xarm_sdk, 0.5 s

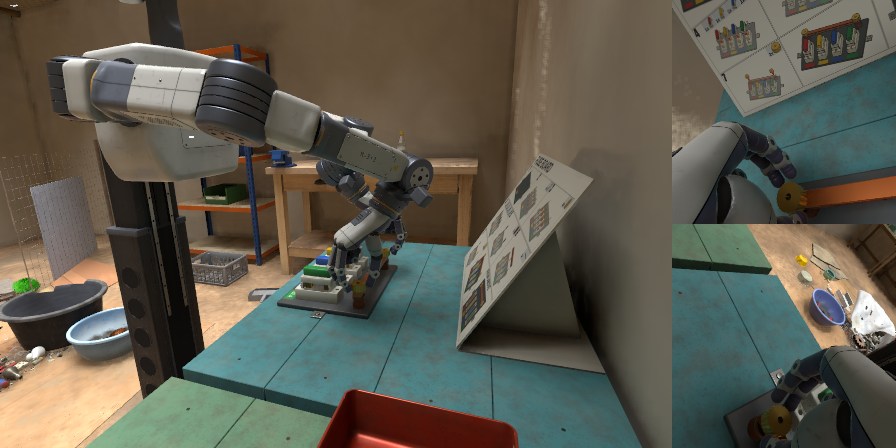R 516 -87 860, 0 1 -100, -82 -58 0, 29, tips 15 25 125, 24 69 125, 6 69 125, -10 41 66, -21 39 60. L 511 112 861, 0 -1 -100, -92 -39 0, 29, tips 15 -25 124, 24 -69 126, 7 -69 126, -10 -40 66, -21 -39 59. Base. Camera 734 -684 1138, -38 89 -25, 92 38 -5
right.set_servo_cartesian([516.0, -87.5, 859.9, -179.9, 0.4, -54.7])
right.set_gripper_position(257)
right.move_thumb(15.2, 24.8, 124.7)
right.move_index(23.9, 68.7, 125.5)
right.move_middle(6.2, 68.9, 125.0)
right.move_ring(-9.7, 40.7, 65.8)
right.move_little(-21.3, 39.0, 59.5)
left.set_servo_cartesian([511.5, 112.2, 861.0, 179.8, -0.4, -67.2])
left.set_gripper_position(257)
left.move_thumb(15.4, -24.9, 124.4)
left.move_index(23.5, -68.9, 125.5)
left.move_middle(6.6, -68.8, 125.7)
left.move_ring(-9.9, -40.4, 65.8)
left.move_little(-21.4, -39.2, 59.3)
base.move(0.0, 0.0, 0.0)

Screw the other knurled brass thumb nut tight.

right.set_servo_cartesian([515.7, -86.6, 859.9, -179.8, 0.2, -54.6])
right.set_gripper_position(166)
right.move_thumb(15.2, 30.8, 124.7)
right.move_index(23.9, 63.7, 125.5)
right.move_middle(6.1, 64.9, 125.0)
right.move_ring(-9.7, 40.7, 65.9)
right.move_little(-20.9, 38.3, 58.9)
left.set_servo_cartesian([511.3, 111.9, 860.1, 179.8, 0.0, -66.8])
left.set_gripper_position(166)
left.move_thumb(15.4, -29.9, 124.4)
left.move_index(23.5, -63.9, 125.5)
left.move_middle(6.6, -62.8, 125.7)
left.move_ring(-10.0, -40.5, 65.3)
left.move_little(-20.7, -39.3, 58.8)
base.move(0.0, -0.1, 0.0)
